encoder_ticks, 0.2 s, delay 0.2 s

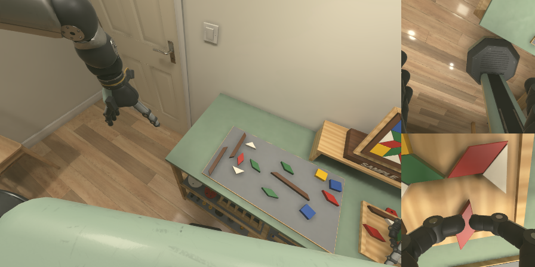R joints 53 93 -90 87 -59 6 -71, 266 -644 47, -11 4 -99, -90 41 12, 3, tips 0 -13 129, 23 103 129, 0 9 130, -23 103 129. L joints -31 134 33 127 -61 25 -112, 427 286 321, 0 0 -100, 0 -100 0, 126, tips 0 76 145, 23 -74 147, 0 -74 147, -23 -74 147. Torso joints 865. Base. Camera 125 11 731, 57 10 -82, 17 -99 0
2652,3108,1021,3032,1373,2115,1236,3,0,-13,129,23,103,129,0,9,130,-23,103,129,1695,3576,2427,3497,1352,2330,777,126,0,76,145,23,-74,147,0,-74,147,-23,-74,147,865,0,0,2048

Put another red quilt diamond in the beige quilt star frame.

2651,3111,1020,3035,1381,2121,1264,14,0,-18,129,23,103,129,0,16,130,-23,103,129,1696,3575,2427,3498,1352,2330,777,126,0,76,145,23,-74,147,0,-74,147,-23,-74,147,865,0,0,2048
